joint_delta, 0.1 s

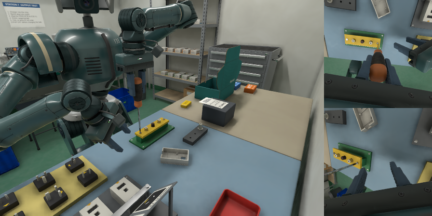R joints 39 50 -37 123 -95 88 36, 377 -142 82, 3 50 -87, 37 -81 -45, 56. L joints 117 8 -96 99 -63 84 83, 353 -45 213, -1 0 -100, -9 -100 0, 29. Torso joints 345. Base. Camera 775 -405 413, -59 68 -43, 76 65 -1

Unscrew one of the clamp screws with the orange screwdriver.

L470504532502473525257471 B500500500
